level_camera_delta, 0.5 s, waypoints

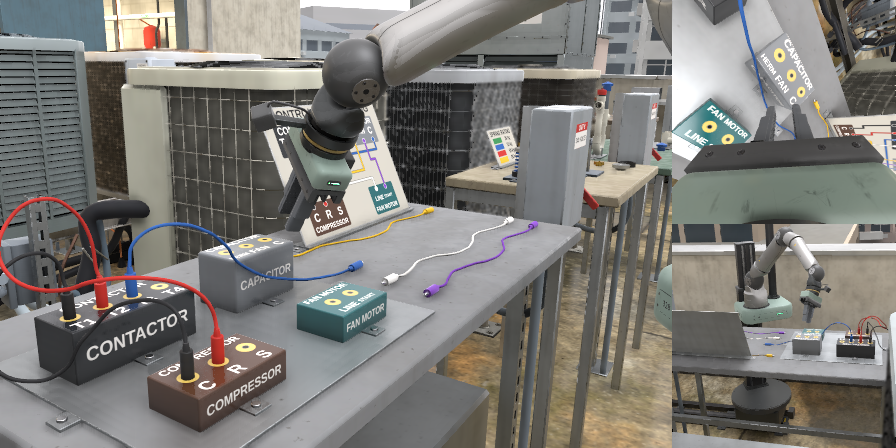R -59 195 810, -37 83 41, -33 -53 78, 23. Base. Camera 328, 0 25 97, 100 -1 0

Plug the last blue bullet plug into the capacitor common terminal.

R543533587511482425500 B500500500
